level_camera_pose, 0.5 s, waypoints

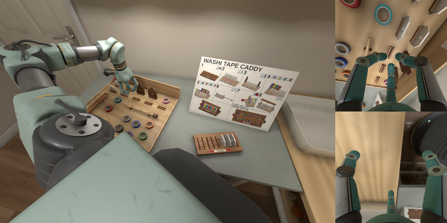R 537 443 -178, 0 100 0, -75 0 66, 142, tips 0 -82 147, 71 41 147, -71 41 147. L -219 503 560, 4 100 6, -48 -3 88, 23, tips 0 20 147, 17 -10 146, -16 -9 147. Base. Head 42 52. Camera 594, 0 78 62, 100 0 0
R634611206500600500425500566142t500500500i500500500m500500500 L445626390504600506452497588023t500500500i500500500m500500500 B500500500 E500500

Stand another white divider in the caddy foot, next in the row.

L430628399503600507442496582022i501500500 E499500
